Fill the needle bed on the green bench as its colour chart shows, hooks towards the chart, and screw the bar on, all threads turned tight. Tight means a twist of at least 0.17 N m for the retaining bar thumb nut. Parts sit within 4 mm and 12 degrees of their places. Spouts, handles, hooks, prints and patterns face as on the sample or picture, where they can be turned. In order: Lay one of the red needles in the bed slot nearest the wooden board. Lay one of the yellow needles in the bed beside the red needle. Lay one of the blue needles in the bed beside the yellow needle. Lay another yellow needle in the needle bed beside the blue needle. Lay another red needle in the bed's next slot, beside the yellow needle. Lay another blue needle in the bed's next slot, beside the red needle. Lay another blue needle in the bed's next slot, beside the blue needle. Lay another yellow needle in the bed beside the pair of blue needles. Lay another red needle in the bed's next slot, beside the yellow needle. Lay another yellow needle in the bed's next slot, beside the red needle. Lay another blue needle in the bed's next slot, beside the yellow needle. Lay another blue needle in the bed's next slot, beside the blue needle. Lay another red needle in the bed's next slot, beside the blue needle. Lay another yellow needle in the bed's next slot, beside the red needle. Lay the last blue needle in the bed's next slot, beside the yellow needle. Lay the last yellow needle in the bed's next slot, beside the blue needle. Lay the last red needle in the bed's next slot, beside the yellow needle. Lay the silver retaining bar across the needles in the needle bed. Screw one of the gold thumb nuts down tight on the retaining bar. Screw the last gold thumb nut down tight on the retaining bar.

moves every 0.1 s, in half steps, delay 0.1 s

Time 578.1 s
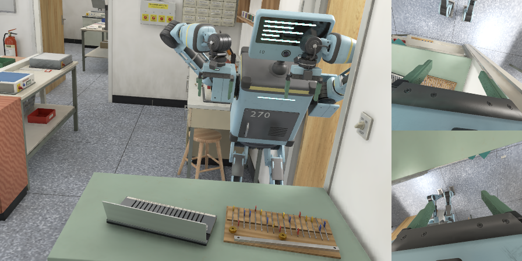C521 R527606616500600500400500503110e480553677 L615599615500600499600500497110e691557625

hold
B500499500
B500495500
B500490500
B500485500
B499480500
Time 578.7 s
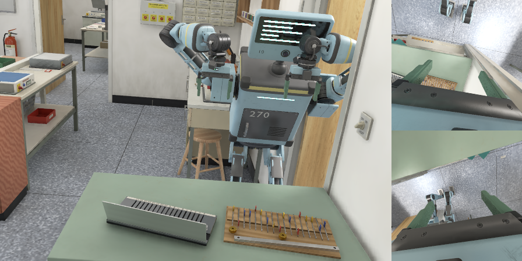C521 R526606616500600500400500502110e478553677 L614599615500600499600500497110e689557625

B499476500
B499473500
B500469500
B500467500
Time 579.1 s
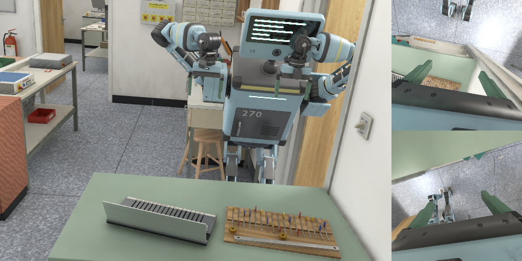C521 R514606617500600500400500503110e464553678 L602599616500600499600500497110e676557626

B499465500
B499463500
B499462500
B499462500
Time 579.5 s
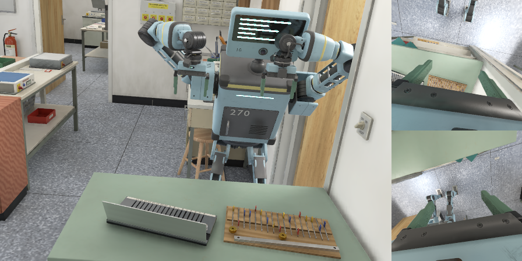C521 R500606617500600500400500503110e453553678 L588599617500600499600500497110e664557627

B499463500
B500465500
B500467500
B499469500
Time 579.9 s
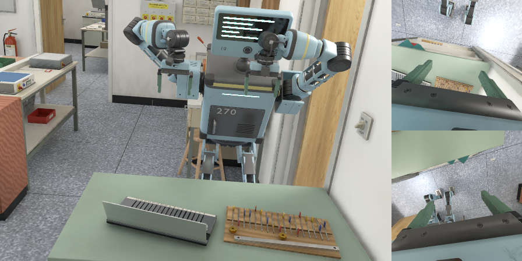C521 R484606618500600500400500503110e437553679 L572599618500600499600500497110e649557627

B499472500
B499476500
B500481500
B500485500
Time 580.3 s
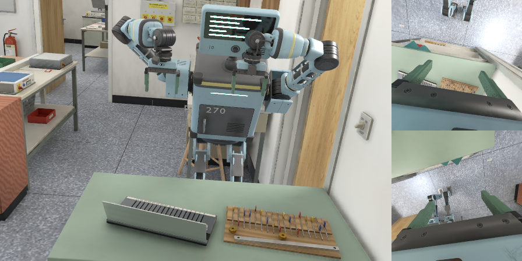C521 R472606619500600500400500503110e425553680 L560599618500600499600500497110e636557628

B500489500
hold
hold
hold
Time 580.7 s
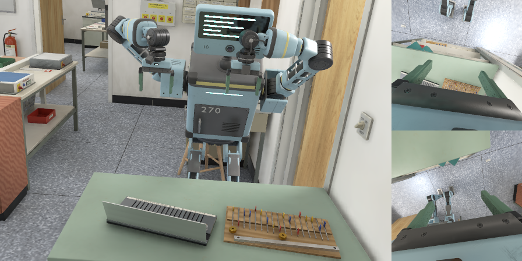C521 R467606619500600500400500502110e420553680 L555599618500600499600500497110e631557628

hold
hold
hold
R500496500 L500496500e499508489
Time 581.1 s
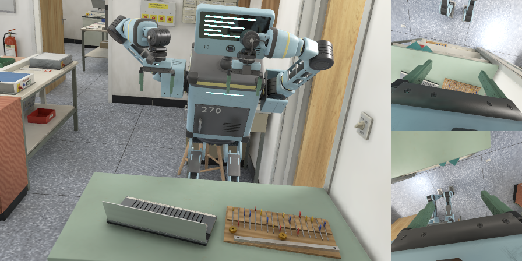C521 R467606619500600500400500503110e420553680 L555599618500600499600500497110e632557628

R502482501e503482505 L502482501e497516474
R502466501e504466507 L499466502e493514467
R499452502498500499500e506456508 L499454502498500499500e488506469
R499446502e506452508 L499448502e486496475
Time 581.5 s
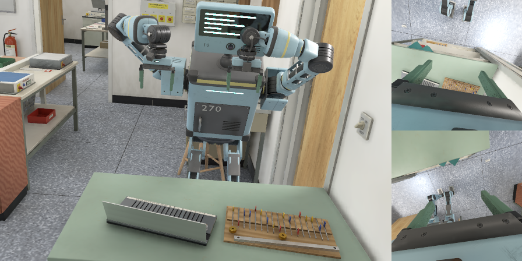C521 R468602619500600500400500503110e421549680 L556595618500600499600500497110e631559624

R500448500e507450506 L500448500e488488482
R500454500e507450504 L500454500e489484488
R500458500e505452504 L500460500e491482489
R500464500e504454501 L500464500e491484489
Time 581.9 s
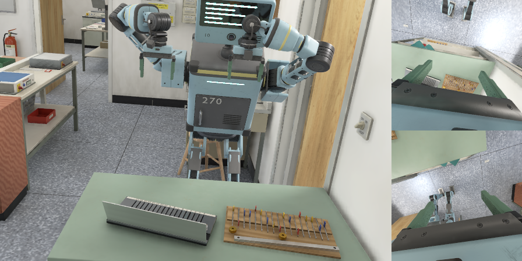C521 R468591619500600499400500503110e422539682 L556584619500600498600500497110e628557620

R499474498e502454499 L499474498e493490490
R499492496502500501500e502474494 L499490496502500501500e493506488
Le495514490
L501504498
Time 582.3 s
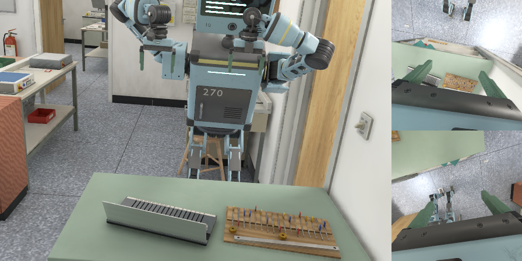C521 R467585619500600500400500503110e423530682 L555578618499600499600501497110e627555618

hold
hold
hold
B504497500
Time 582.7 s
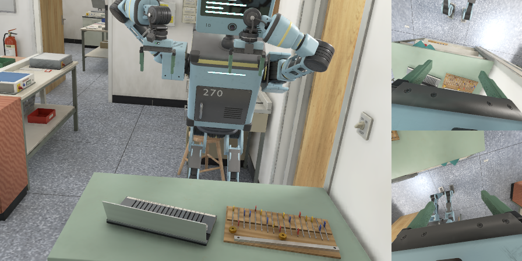C521 R467586619500600500400500503110e423530682 L556579618499600499600500497110e626556617

B511490500
B519482500
B526476499
B531471499
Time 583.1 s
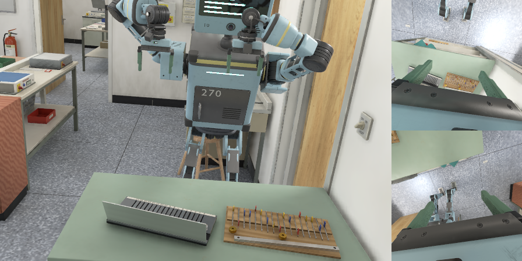C521 R464585615500600500400500503110e419530678 L552579615499600499600501497110e623556613

B533468499
B534467500
B533469500
B529473499
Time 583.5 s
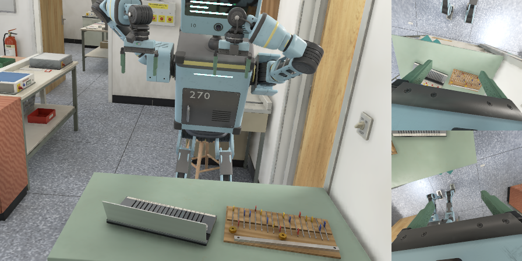C521 R450586601500600500400500503110e405530664 L538579601499600499600501497110e609556599

B523478499
B517484500
B509492500
hold
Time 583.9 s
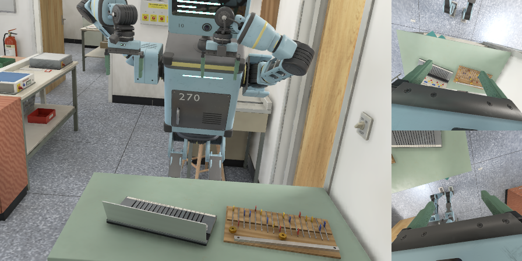C521 R439586591500600500400500503110e395530654 L527579590500600499600500496110e598556589

B499500500
B500499500
B502498500
B504497500
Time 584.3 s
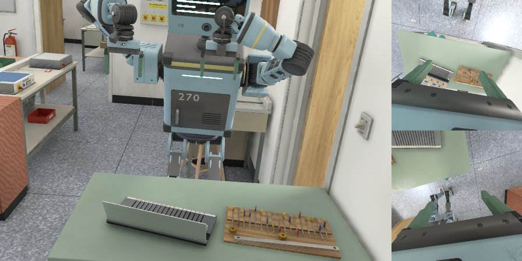C521 R439585591500600500400500503110e394530654 L527579590499600499600501496110e598556588

B504496500
B504496500
B505496500
B505495500
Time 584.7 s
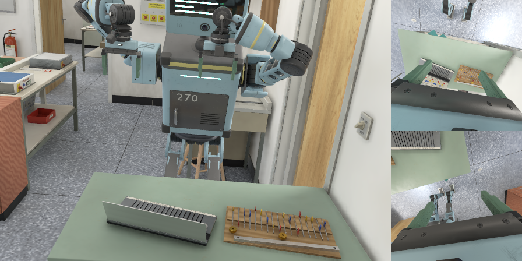C521 R437585589500600500400500503110e392530652 L525579588499600499600501496110e596556586

B506494500
B506494500
B507494500
B507494499
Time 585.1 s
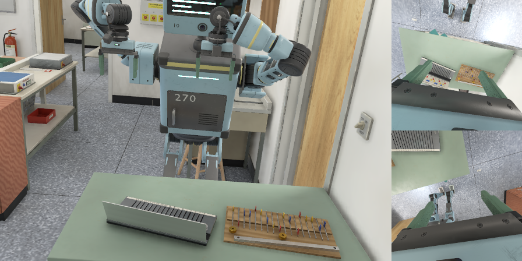C521 R435586587500600500400500503110e390530650 L523579586499600499600500496110e594556584

B507493499
L500500500 B507493500
B508493500
B508493500
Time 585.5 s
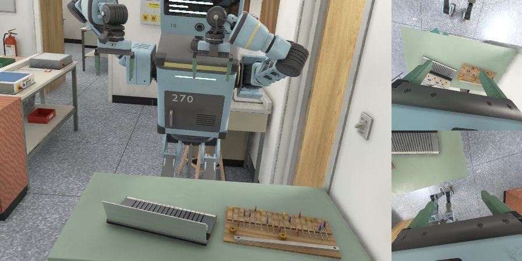C521 R432585584500600500400500503110e387530647 L520579583499600499600500496110e591556581

B508492500
B508492500
B508493500
B508493500
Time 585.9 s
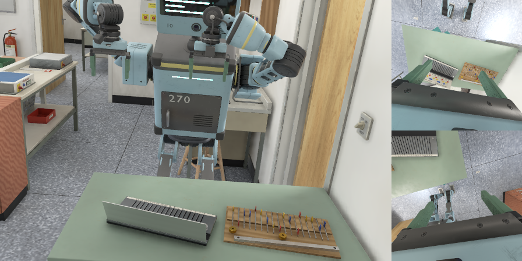C521 R428585581500600500400500503110e384530644 L516579579499600499600501496110e587556578

B507493500
B507493500
B507493500
B507493500
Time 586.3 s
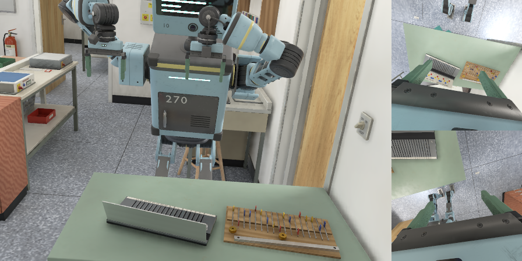C521 R425585577500600500400500503110e381530641 L513579576499600499600501496110e584556575

R500500500 B506494500
B506495499
B506495499
B505495500
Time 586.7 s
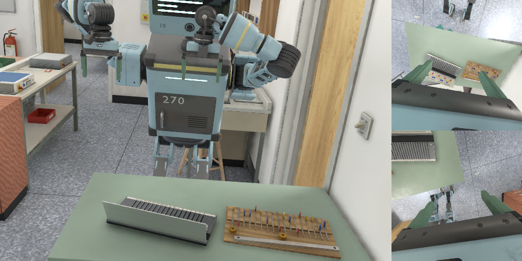C521 R422586575500600500400500503110e378530638 L510579574499600499600500496110e581556572

B504496500
B504496500
B503497500
B502498500
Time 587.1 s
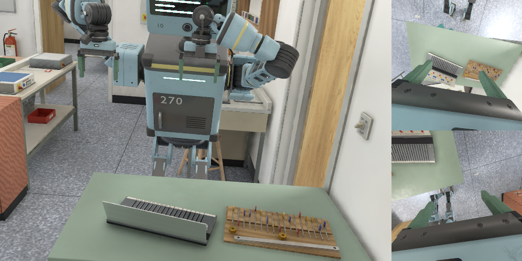C521 R420585573500600500400500503110e376530636 L508579572499600499600500496110e579556570

B502499500
B501499500
hold
hold
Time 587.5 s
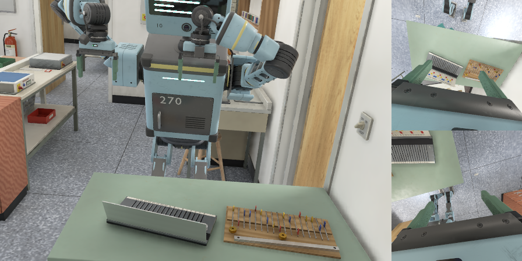C521 R420585572500600500400500503110e375530635 L508579571499600499600501496110e579556569

hold
hold
hold
hold
hold
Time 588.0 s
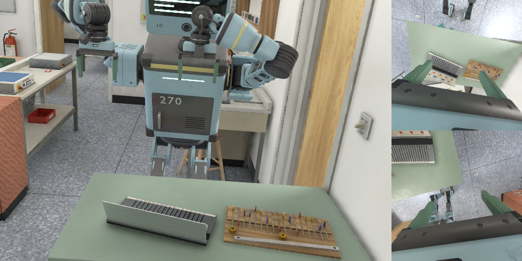C521 R420585572500600500400500503110e375530635 L508579571499600499600500496110e579556569

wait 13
B500498498
B500491492
B499482485
B499477480
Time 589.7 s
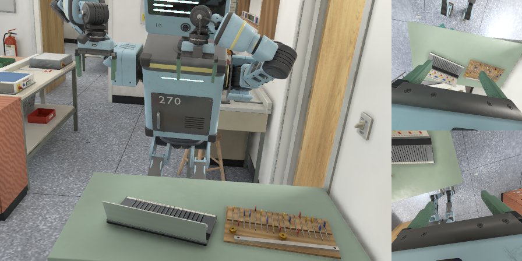C521 R417585574500600500400500505110e374530637 L505579571499600499600501495110e576556569

B499478480
B499483485
hold
hold
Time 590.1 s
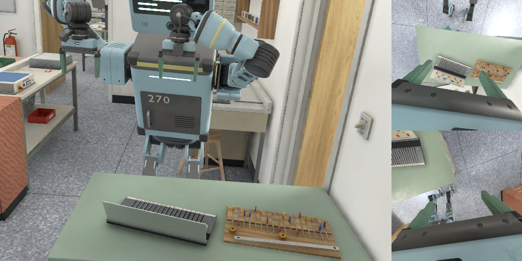C521 R402586579500600500400500510110e363530644 L490579572500600499599500490110e562556565

hold
hold
hold
hold
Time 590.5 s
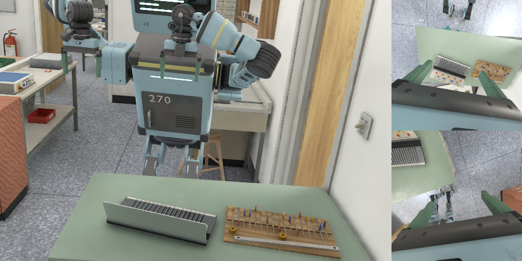C521 R404585579500600500400500510110e363530644 L492579572499600499599501490110e562556565

hold
hold
hold
hold
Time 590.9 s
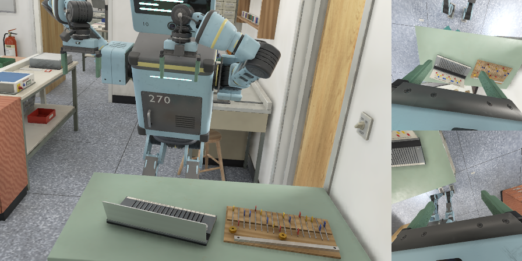C521 R404585579500600500400500510110e363530644 L492579572499600499599501490110e562556565

hold
L501500498
L497502495499500502500
L495504490498498506500
L492506483499498510500
